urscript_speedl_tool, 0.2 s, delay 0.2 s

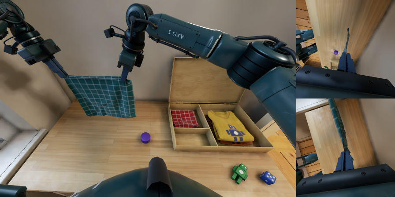R -97 232 382, -36 93 8, 11 -5 99, 2. L -351 228 403, 31 95 -2, 7 0 100, 2. Base. Head 4 42. Camera 1322, 0 67 74, 100 0 0

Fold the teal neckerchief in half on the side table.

speedl(in_tool([0.000, -0.144, 0.010, 0.00, 0.00, 0.00]), a=5) # right
rq_move(243) # right
speedl(in_tool([0.007, -0.142, 0.015, 0.00, 0.00, 0.00]), a=5) # left
rq_move(243) # left
set_base([0.000, 0.000, 0.00])
set_head([0.00, 0.00])
